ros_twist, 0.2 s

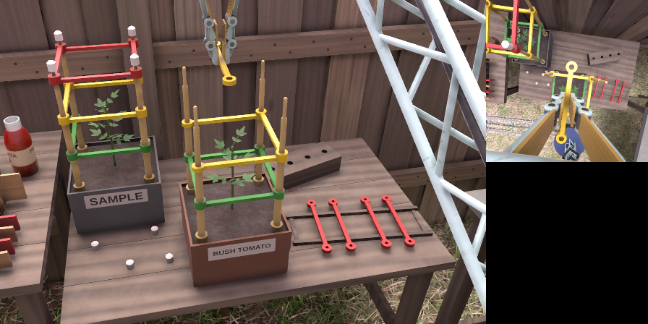R 665 -745 562, -1 0 -100, -86 -51 1, 10. Base. Camera 289 210 1000, 26 -77 -58, -95 -33 1

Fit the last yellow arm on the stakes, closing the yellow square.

twist: {linear: {x: 0.170, y: 0.108, z: -0.012}, angular: {x: -0.01, y: 0.01, z: 0.03}}
gripper: {position: 0.000}
cmd_vel: {linear: {x: 0.000, y: 0.000}, angular: {z: 0.00}}
